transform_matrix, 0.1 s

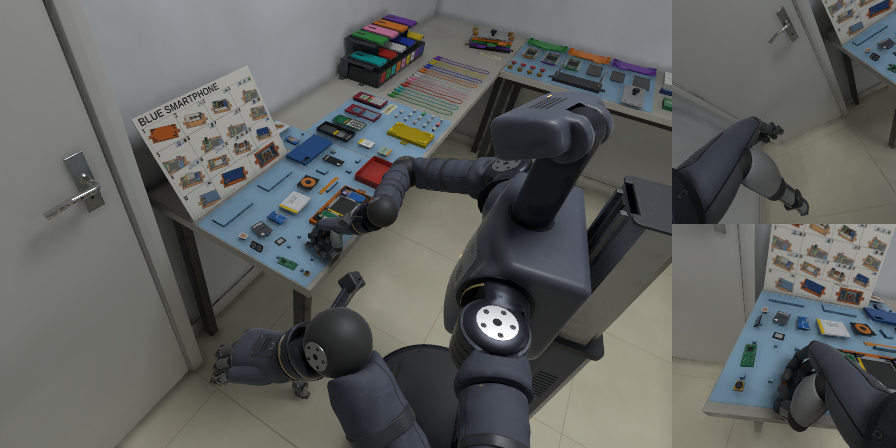R 461 -19 8, 18 39 -90, 91 -41 0, 1, tips 17 34 107, 19 56 108, 6 44 67, -10 41 60, -21 40 54. L 364 405 219, 0 0 -100, -100 0 0, 96, tips 15 12 123, 21 -106 124, 4 -106 125, -13 -107 122, -28 -104 102. Base. Camera 203 635 800, 23 -68 -69, -93 -37 7
right matrix: 0.374 0.911 0.177 0.461 0.824 -0.413 0.388 -0.019 0.427 0.001 -0.904 0.008; gripper: 0.001; thumb: 0.017 0.034 0.107; index: 0.019 0.056 0.108; middle: 0.006 0.044 0.067; ring: -0.010 0.041 0.060; little: -0.021 0.040 0.054
left matrix: 0.001 -1.000 0.000 0.364 -1.000 -0.001 0.000 0.405 0.000 0.000 -1.000 0.219; gripper: 0.096; thumb: 0.015 0.012 0.123; index: 0.021 -0.106 0.124; middle: 0.004 -0.106 0.125; ring: -0.013 -0.107 0.122; little: -0.028 -0.104 0.102
base: 0.000 0.000 0.000

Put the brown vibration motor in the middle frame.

right matrix: 0.400 0.910 0.109 0.468 0.876 -0.414 0.249 -0.020 0.271 -0.004 -0.962 0.016; gripper: 0.000; thumb: 0.017 0.037 0.105; index: 0.019 0.053 0.107
left matrix: 0.001 -1.000 0.000 0.365 -1.000 -0.001 0.000 0.405 0.000 0.000 -1.000 0.219
